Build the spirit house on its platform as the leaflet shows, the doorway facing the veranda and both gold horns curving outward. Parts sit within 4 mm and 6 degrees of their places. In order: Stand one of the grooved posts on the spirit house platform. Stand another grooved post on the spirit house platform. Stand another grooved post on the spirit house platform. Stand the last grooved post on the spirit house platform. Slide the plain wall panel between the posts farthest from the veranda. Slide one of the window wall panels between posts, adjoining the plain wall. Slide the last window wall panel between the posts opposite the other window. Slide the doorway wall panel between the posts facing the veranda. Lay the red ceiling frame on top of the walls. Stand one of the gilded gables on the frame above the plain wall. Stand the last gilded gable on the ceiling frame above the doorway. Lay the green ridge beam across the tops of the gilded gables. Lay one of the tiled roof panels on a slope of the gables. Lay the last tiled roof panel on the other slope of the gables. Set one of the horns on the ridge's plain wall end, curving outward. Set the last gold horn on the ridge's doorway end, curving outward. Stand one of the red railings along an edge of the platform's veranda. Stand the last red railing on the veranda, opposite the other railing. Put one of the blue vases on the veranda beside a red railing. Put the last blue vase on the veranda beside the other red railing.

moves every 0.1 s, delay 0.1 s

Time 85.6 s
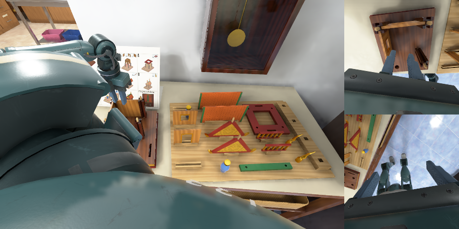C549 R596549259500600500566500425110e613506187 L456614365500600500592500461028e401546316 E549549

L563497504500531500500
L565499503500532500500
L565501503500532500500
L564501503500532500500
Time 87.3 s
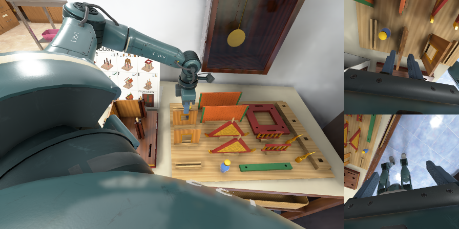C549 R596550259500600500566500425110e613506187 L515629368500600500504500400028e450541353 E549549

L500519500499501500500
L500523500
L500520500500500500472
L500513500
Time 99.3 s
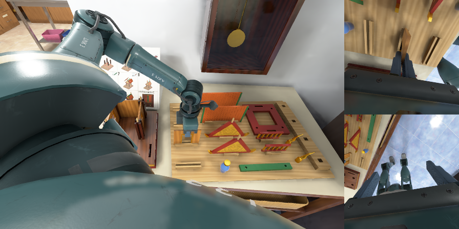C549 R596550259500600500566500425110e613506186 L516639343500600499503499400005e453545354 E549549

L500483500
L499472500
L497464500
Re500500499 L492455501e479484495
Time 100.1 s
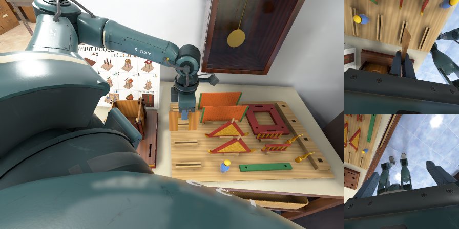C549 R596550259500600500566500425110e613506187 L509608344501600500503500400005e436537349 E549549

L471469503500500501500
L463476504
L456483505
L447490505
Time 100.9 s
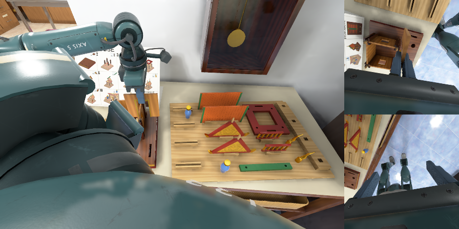C549 R596550259500600500566500425110e613506187 L471596347501600500502500400005e403550318 E549549

L455500504e482508462
L464500504e487499471
L472501503e491496478
L484506502
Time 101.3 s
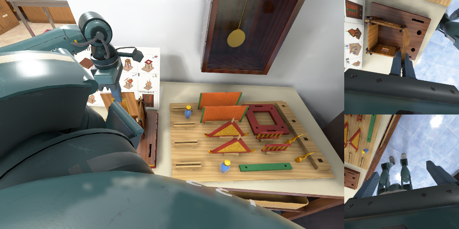C549 R596550259500600500566500425110e613506187 L455596348500600499502499400005e396552305 E549549

L492511501
hold
L499503500
hold
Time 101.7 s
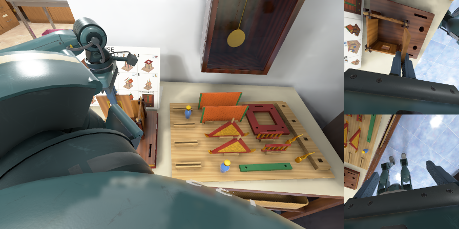C549 R596550259500600500566500425110e613506186 L453599349500600500503500400005e395552303 E549549

hold
L501501500
L501504500
L501505501
L501506501
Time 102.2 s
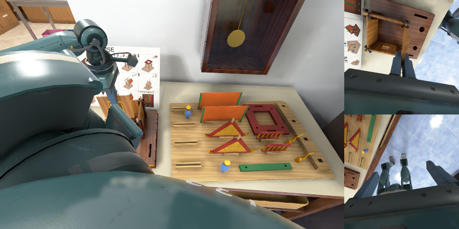C549 R596550259500600500566500425110e613506186 L453600349500600500503500400005e395552303 E549549

L500506500
L500506500
L500506500
L500506500
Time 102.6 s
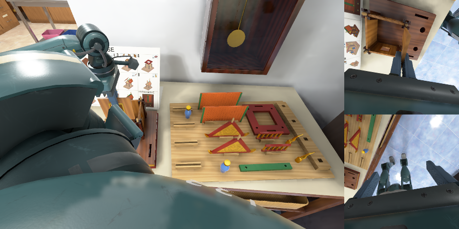C549 R596550259500600500566500425110e613506186 L454603349500600500503500400005e395551303 E549549

L500506500
L500505500
L500505500
L500506500
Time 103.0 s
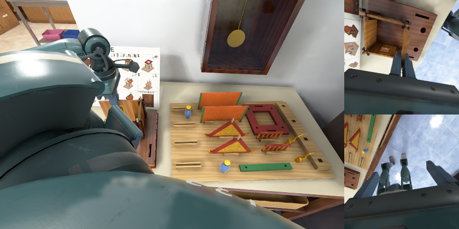C549 R596550259500600500566500425110e613506186 L454605349500600500503500400005e395551303 E549549

L500506500
L500506500e500504499
L500506500
hold
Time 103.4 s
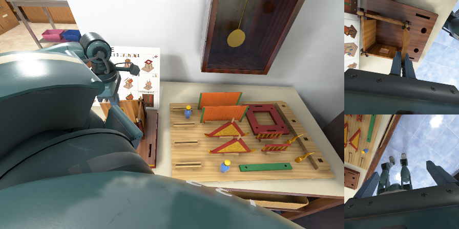C549 R596550259500600500566500425110e613506186 L454608349500600500503500400005e395552303 E549549

hold
hold
L500510500
L499521500
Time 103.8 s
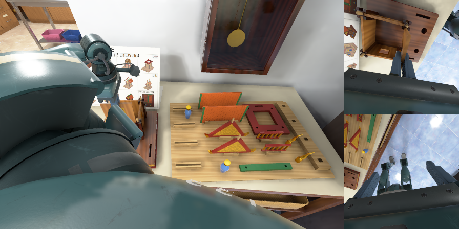C549 R596550259500600500566500425110e613506187 L454609349500600500503500400005e395552303 E549549

L499529500e501500502
L500531500e501501503
L500532500501500500500e503503505
L500532500e503503506
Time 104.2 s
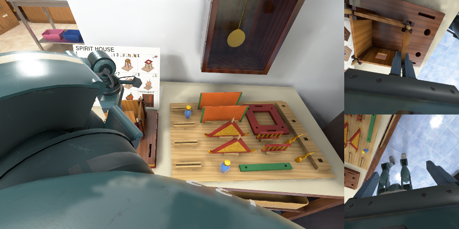C549 R596550259500600500566500425110e613506187 L454622349500600500503500400005e396552304 E549549

L500527500
L500522500
L500516500
L500511500
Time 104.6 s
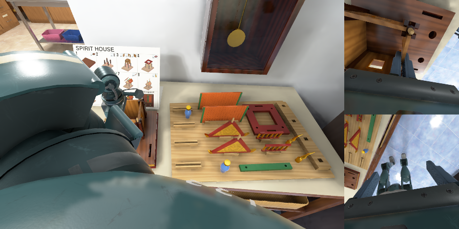C549 R596550259500600500566500425110e613506186 L454632349500600500503500400005e397552307 E549549

L500506500
hold
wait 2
L500500500
hold
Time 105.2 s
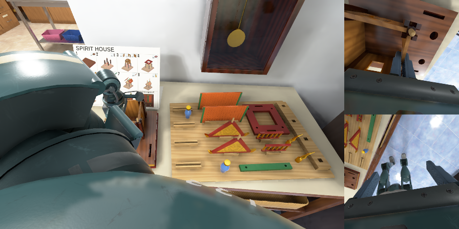C549 R596550259500600500566500425110e613506186 L454633349500600500503500400005e397552308 E549549

hold
hold
L500500500500500500515
hold
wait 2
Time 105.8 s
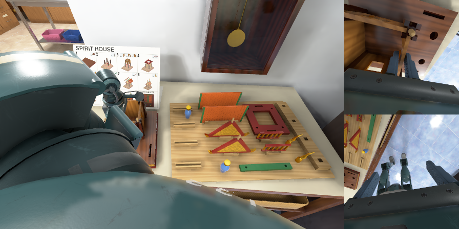C549 R596550259500600500566500425110e613506186 L454633349500600500503500400020e397552307 E549549

L500497500
L500490500
L500483500
L501480501
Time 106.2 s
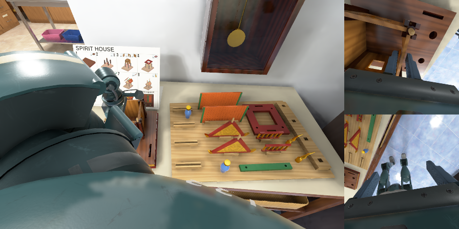C549 R596550259500600500566500425110e613506186 L454629349500600500503500400020e397551306 E549549

L503481504500499500540
L506482509500498500540e503501506
L510482514500496500540e506504512
L514479519500494500535
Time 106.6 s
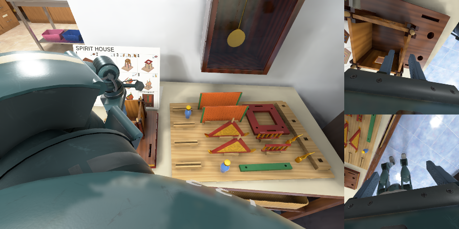C549 R596550259500600500566500425110e613506187 L456622352500600500506500400043e397551308 E549549

L515476522500493500500
L515476522500494500500
L512481517500495500500
L506491509
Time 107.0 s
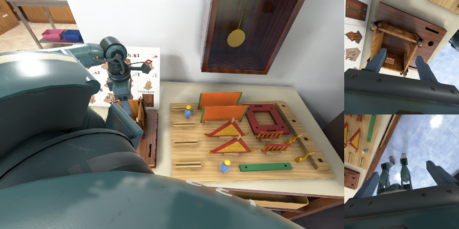C549 R596550259500600500566500425110e613506186 L462612360500600500514500401069e401550317 E549549

L501498502500499500500
L500500500
hold
B501499497
B506496485
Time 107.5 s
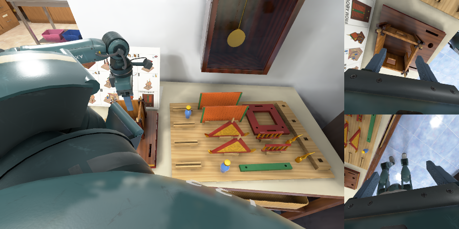C549 R596550259500600500566500425110e613506186 L462612361500600500515500401069e402550318 E549549

B512490468
B518484451
B522480440
B523479437
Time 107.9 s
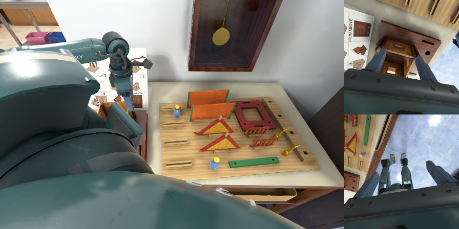C549 R597550259500600500566500424110e614506184 L462612361500600500515500401069e406550320 E549549

B521482444
B516486456
B510492474
B505496487
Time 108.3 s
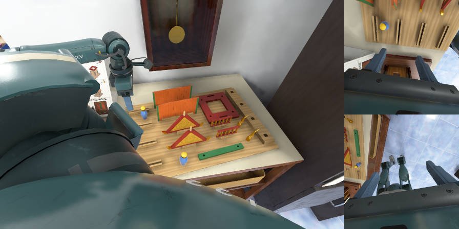C549 R596550259500600500566500425110e613506186 L462612361500600500515500401069e402549318 E549549

B507497484
B514494467
B523490449
B528486439
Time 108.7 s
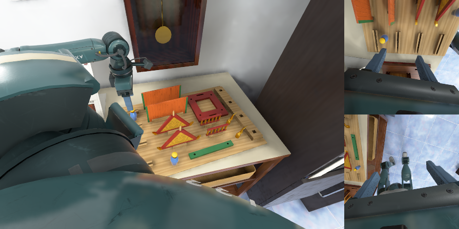C549 R597549259500600500566500425110e615506184 L462612361501600500515500401069e406550320 E549549

B528486438
B525488444
B519491458
B510495477
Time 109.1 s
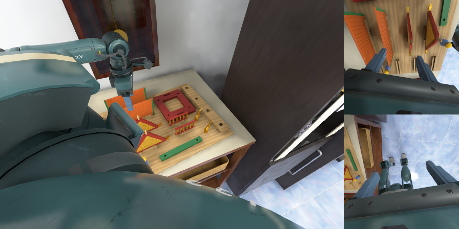C549 R596550259500600500566500425110e613506185 L462612361500600500515500401069e404549319 E549549

hold
hold
hold
hold
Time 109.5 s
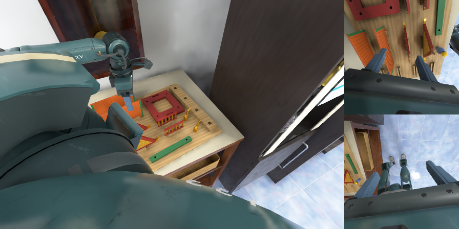C549 R597550259500600500566500425110e614506187 L462612361500600500515500401069e402550318 E549549

hold
hold
hold
hold
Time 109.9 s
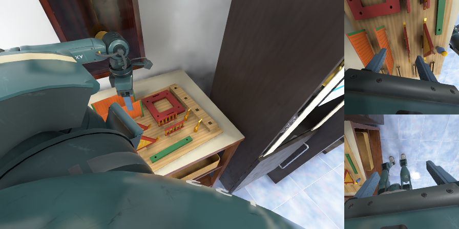C549 R596550259500600500566500425110e613506187 L462612361500600500515500401069e402550318 E549549

L501499501
L503493505
L507488510
L513489519500499500500
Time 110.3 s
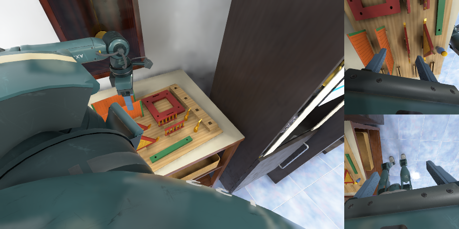C549 R596550259500600500566500425110e613506187 L463610363500600500515500401069e403549320 E549549

L519494527500497500500
L525499535500494500500
L528503539500492500500
L529507540500492500500
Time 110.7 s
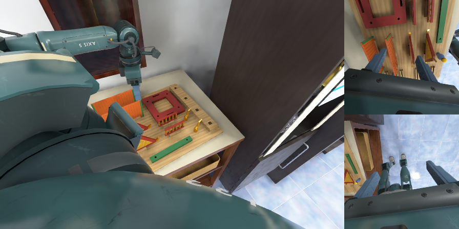C549 R596550259500600500566500425110e613506187 L471608375500600500521500402069e413544333 E549549

L528511536501492500500
L528516530501492500500
L527521524501492500500
L527526519500493499500e537494520
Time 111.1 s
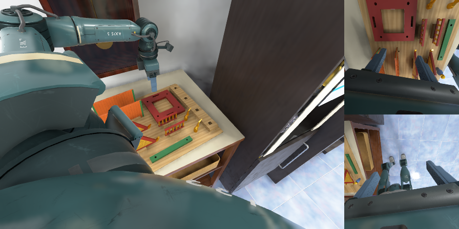C549 R596550259500600500566500425110e613506186 L483613389500600500532500405069e429539345 E549549

L527532514500493499500e537498518
L526537507501492500500e536502515
L526542501501491500500
L525544496501491499500
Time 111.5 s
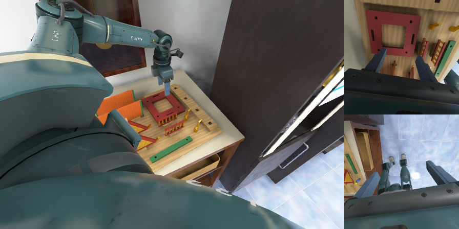C549 R596550259500600500566500424110e613506186 L494627394500600500543500410069e444540352 E549549

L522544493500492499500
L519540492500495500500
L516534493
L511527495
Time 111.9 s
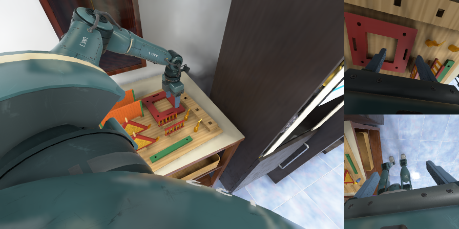C549 R596549259500600500566500425110e613506186 L503644391500600499551500414069e456547354 E549549

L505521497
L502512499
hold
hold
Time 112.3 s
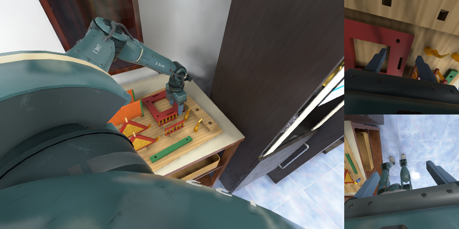C549 R596549259500600500566500425110e613506186 L505652390500600500551500414069e460550354 E549549

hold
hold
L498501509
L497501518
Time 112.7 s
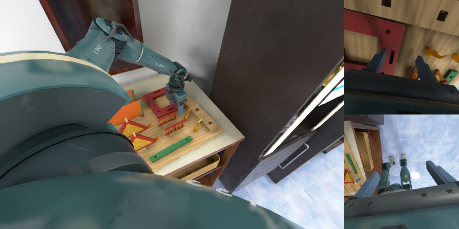C549 R596549259500600500566500425110e613506187 L505652390500600500551500414069e460550354 E549549

L497501520
L498501516500500499500
L499501509
hold
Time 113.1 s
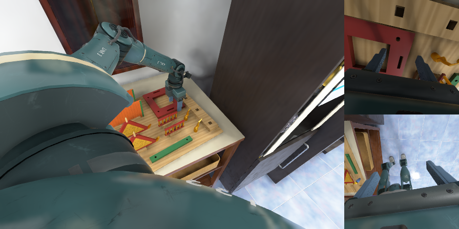C549 R596549259500600500566500425110e613506186 L504652398501600500551499414069e463553354 E549549

hold
hold
L500506501500500501500
L500512501500501501500
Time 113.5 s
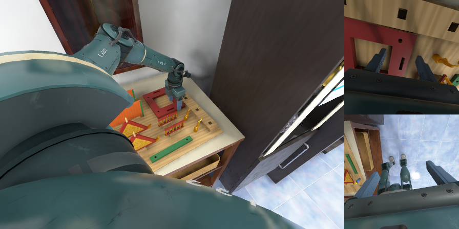C549 R596549259500600500566500425110e613506187 L504653398500600500551500414069e463553354 E549549

L501514500
L500512500500500500460
L500507500500500500460
L500504500500500500460
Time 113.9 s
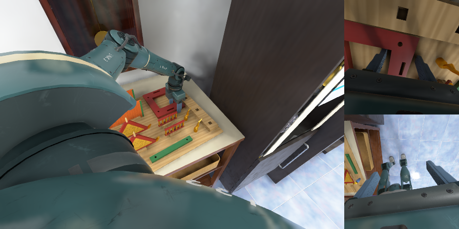C549 R596549259500600500566500425110e613506186 L504658398500600499551500414058e466557354 E549549

L500501500500500500460
L500500500500500500460
L500500500500500500490
L500500500500500500490
L500500500500500500490
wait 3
L500493500
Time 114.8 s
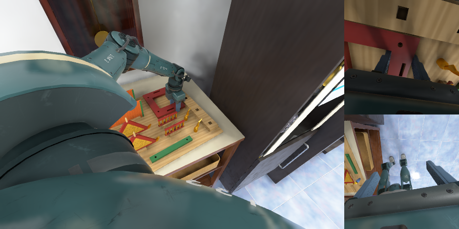C549 R596549259500600500566500425110e613506187 L504658398500600499551500414046e466557354 E549549

L500485500
L499476500e491481503
L499469498500502501500
L497462494500503500500
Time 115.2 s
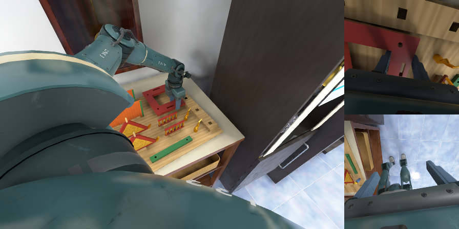C549 R596550259500600500566500425110e613506186 L504650398500600499550500413046e462551354 E549549

L494460488500504500500
L489458480500504500500
L487458472500505501500
L484458465500505501500e453488487
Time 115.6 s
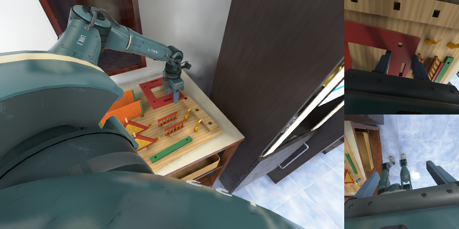C549 R596550259500600500566500425110e613506186 L500633390500600500544500410046e447541352 E549549

L482459461499506501500
L479461458499506500500
L478463456499506500500
L477466458500505501500
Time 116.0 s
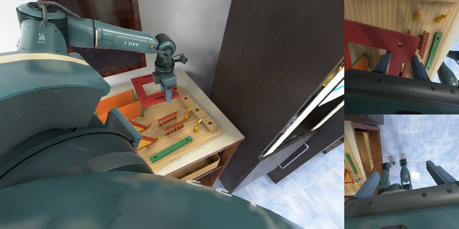C549 R596550259500600500566500425110e613506186 L492616373500600500537500407046e427540344 E549549

L476468462500505501500
L475473468499505501500
L473478475499504501500
L472485484499503501500
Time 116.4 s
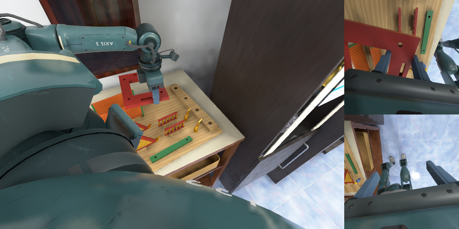C549 R596550259500600500566500425110e613506187 L482604359500600500530500405046e413544332 E549549

L473490491499503500500
L483495496
L493498498500501501500
hold
